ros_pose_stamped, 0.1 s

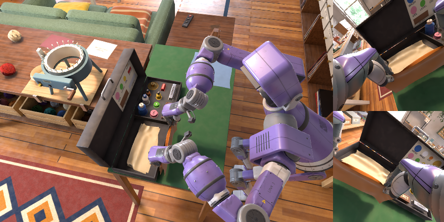R 536 69 140, 1 4 -100, 100 -7 1, 0, tips 16 31 123, 20 45 124, 6 46 124, -12 47 122. L 549 248 140, 0 -5 -100, -100 6 0, 0, tips 16 -33 124, 21 -46 124, 4 -45 125, -13 -47 122. Base. Camera 415 606 1096, 13 -53 -84, -98 -18 -4
right_pose: {position: {x: 0.5355, y: 0.0687, z: 0.1403}, orientation: {x: -0.730, y: -0.684, z: -0.016, w: 0.010}}
right_gripper: {position: 0.0000}
right_thumb: {thumb_x: 0.0159, thumb_y: 0.0314, thumb_z: 0.1235}
right_index: {index_x: 0.0204, index_y: 0.0448, index_z: 0.1237}
right_middle: {middle_x: 0.0060, middle_y: 0.0455, middle_z: 0.1242}
right_ring: {ring_x: -0.0123, ring_y: 0.0473, ring_z: 0.1217}
left_pose: {position: {x: 0.5489, y: 0.2484, z: 0.1404}, orientation: {x: 0.684, y: -0.729, z: 0.017, w: 0.016}}
left_gripper: {position: 0.0000}
left_thumb: {thumb_x: 0.0157, thumb_y: -0.0330, thumb_z: 0.1238}
left_index: {index_x: 0.0215, index_y: -0.0462, index_z: 0.1243}
left_middle: {middle_x: 0.0041, middle_y: -0.0449, middle_z: 0.1245}
left_ring: {ring_x: -0.0125, ring_y: -0.0470, ring_z: 0.1217}
base: {forward: 0.0000, left: 0.0000, turn_left: 0.000}

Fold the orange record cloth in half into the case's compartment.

right_pose: {position: {x: 0.5499, y: 0.0679, z: 0.1333}, orientation: {x: -0.729, y: -0.684, z: -0.017, w: 0.009}}
right_thumb: {thumb_x: 0.0197, thumb_y: 0.0643, thumb_z: 0.1089}
right_index: {index_x: 0.0185, index_y: 0.0263, index_z: 0.1141}
right_middle: {middle_x: 0.0048, middle_y: 0.0365, middle_z: 0.1188}
right_ring: {ring_x: -0.0123, ring_y: 0.0472, ring_z: 0.1217}
left_pose: {position: {x: 0.5633, y: 0.2469, z: 0.1333}, orientation: {x: 0.684, y: -0.729, z: 0.018, w: 0.015}}
left_thumb: {thumb_x: 0.0196, thumb_y: -0.0680, thumb_z: 0.1076}
left_index: {index_x: 0.0180, index_y: -0.0277, index_z: 0.1147}
left_middle: {middle_x: 0.0052, middle_y: -0.0360, middle_z: 0.1193}
base: {forward: -0.0003, left: 0.0000, turn_left: 0.000}
